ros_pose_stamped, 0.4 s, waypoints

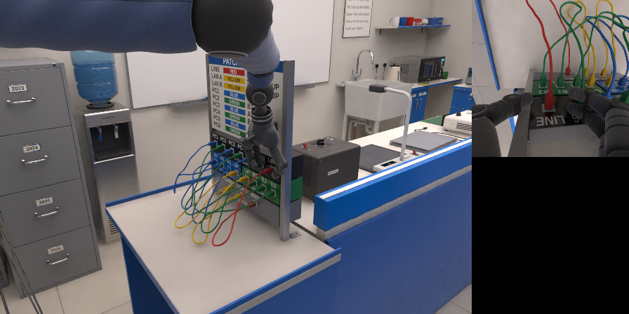R 858 -279 1049, 24 15 -96, 2 99 16, 61, tips 0 -42 168, 15 41 169, -15 42 171. Base. Camera 182 -1051 1464, 55 76 -34, 80 -59 -2
pose: {position: {x: 0.8580, y: -0.2794, z: 1.0486}, orientation: {x: 0.021, y: 0.990, z: 0.080, w: 0.118}}
gripper: {position: 0.0609}
thumb: {thumb_x: 0.0000, thumb_y: -0.0420, thumb_z: 0.1675}
index: {index_x: 0.0152, index_y: 0.0408, index_z: 0.1692}
middle: {middle_x: -0.0152, middle_y: 0.0421, middle_z: 0.1705}
base: {forward: 0.0000, left: 0.0000, turn_left: 0.000}

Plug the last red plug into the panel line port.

pose: {position: {x: 0.8199, y: -0.2831, z: 1.0617}, orientation: {x: 0.022, y: 0.990, z: 0.074, w: 0.116}}
gripper: {position: 0.0602}
thumb: {thumb_x: 0.0000, thumb_y: -0.0423, thumb_z: 0.1676}
index: {index_x: 0.0152, index_y: 0.0414, index_z: 0.1696}
middle: {middle_x: -0.0152, middle_y: 0.0398, middle_z: 0.1701}
